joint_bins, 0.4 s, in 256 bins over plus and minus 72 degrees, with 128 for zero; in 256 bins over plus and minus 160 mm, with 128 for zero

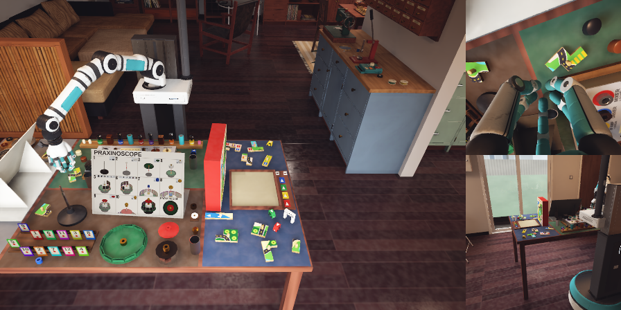R joints 28 60 58 1 63 -139, 680 -330 892, 0 2 -100, -34 94 2, 23, tips 0 -19 146, 18 -6 147, 12 16 147, -12 16 147, -18 -6 147. Torso joints 689. Base. Camera 1864 455 1880, -80 2 -60, 1 100 2

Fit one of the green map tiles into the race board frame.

133 118 146 131 122 143 36 128 128 128 128 128 128 128 128 128 128 128 128 128 128 128 128 128 128 128
